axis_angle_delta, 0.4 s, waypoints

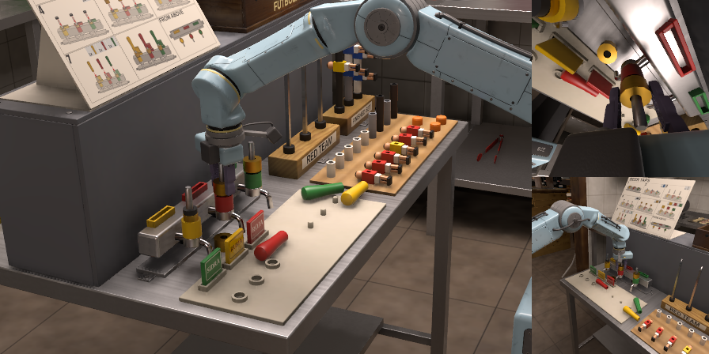R 736 3 108, 0 0 -100, 87 -50 0, 36. Base. Camera 8 1260 741, 42 -82 -39, -90 -44 -4

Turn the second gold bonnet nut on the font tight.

position: 1.2 0.8 0.1; rotation: -0.01 -0.01 -1.00 45.5; gripper: 2.6
base: 0.0 0.0 0.0
